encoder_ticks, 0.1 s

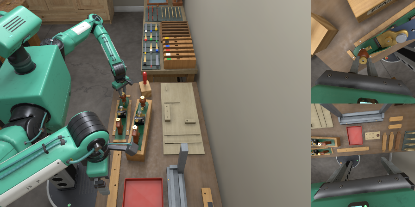R joints 13 118 10 118 126 -96 29, 376 -438 523, 0 0 -100, 0 -100 0, 110. L joints 75 67 -108 130 64 -71 19, 379 294 96, -1 0 -100, -77 -64 0, 23. Torso joints 687. Base. Camera 497 -705 1116, 7 65 -76, 99 -12 -1
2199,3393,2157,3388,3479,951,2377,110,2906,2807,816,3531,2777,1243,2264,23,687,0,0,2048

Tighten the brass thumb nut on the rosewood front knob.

2199,3393,2157,3388,3478,951,2376,110,2911,2807,810,3533,2771,1247,2157,0,687,0,0,2048
